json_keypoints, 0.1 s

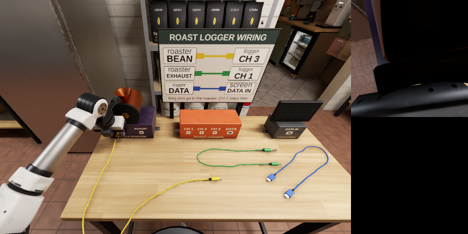R 689 271 49, 35 2 -94, 4 -100 -1, 38. Base. Camera 254 3 527, 76 3 -65, 4 -100 0
{"arm": {"points": [647.4, 268.9, 161.1, 687.9, 300.3, 48.8, 690.2, 242.7, 48.3]}, "base": [0.0, 0.0, 0.000]}

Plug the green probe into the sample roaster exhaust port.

{"arm": {"points": [645.6, 265.2, 179.1, 686.3, 296.2, 66.8, 688.1, 238.7, 66.3]}, "base": [0.1, 0.0, 0.000]}
